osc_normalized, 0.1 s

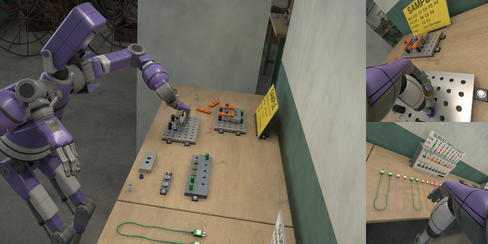R 374 -406 318, 0 0 -100, 92 -38 0, 96, tips 15 -12 123, 21 106 124, 4 106 125, -13 107 122. L 496 396 66, 0 0 -100, -57 -82 1, 12, tips 16 -32 124, 24 -58 125, 6 -60 125, -10 -43 56. Base. Camera 939 -1139 954, -24 84 -48, 95 31 7

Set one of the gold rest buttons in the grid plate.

[0.000, 0.000, 0.000, 0.000, 0.000, 0.000, -1.00, 0.000, 0.000, 0.000, 0.000, 0.000, 0.000, 0.000, 0.000, 0.000, 0.000, 0.000, 0.000, -0.001, 0.004, -0.007, 0.000, 0.000, 0.000, 0.99, 0.000, 0.000, 0.000, 0.000, 0.000, 0.000, 0.000, 0.000, 0.000, 0.000, 0.000, 0.000, 0.000, 0.000, 0.000]
